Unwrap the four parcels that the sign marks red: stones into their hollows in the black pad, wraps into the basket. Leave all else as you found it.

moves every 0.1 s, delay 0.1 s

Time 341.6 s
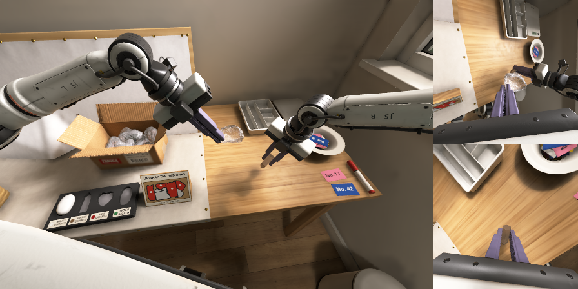C548 R545622338487597520569523431021e597521274 L497581327556582508581443515002e393548302 E515548

R499504494493522505500 L429487483498490509500
R499504493493522504500 L429488484498489509500
R499505494493521505500 L428489486499489509500
R499505494493521505500 L426492488498489509500
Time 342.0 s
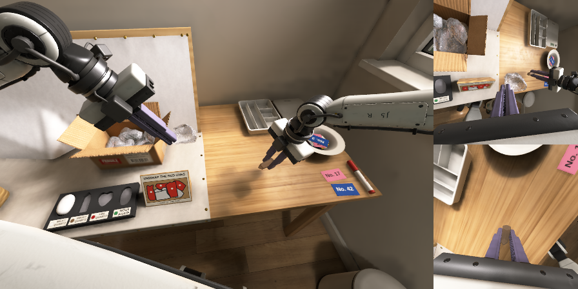C548 R545624336485598513540518410021e596522275 L466575320543589516584454530002e374540282 E515548

R499504494493522505500 L426494489498489509500
R498504494493522505500 L426495490498488509500
R498504494493521505500 L425496491499488509500e489493444
R498504494493521505500 L424497493499489509500
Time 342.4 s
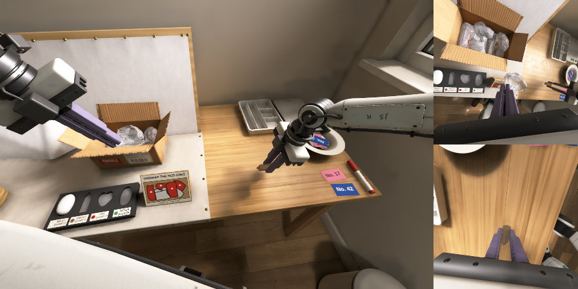C548 R544626333481598508507509401021e596523275 L434572315528594521582465545002e363533255 E515548

R498504495493522505500e506509498 L424498494498489509500
R498505495493522505500e506509498 L424499493498488510500
R498506496493520505500 L424499492499488510500
R498507496495514504500 L424499491499488510500
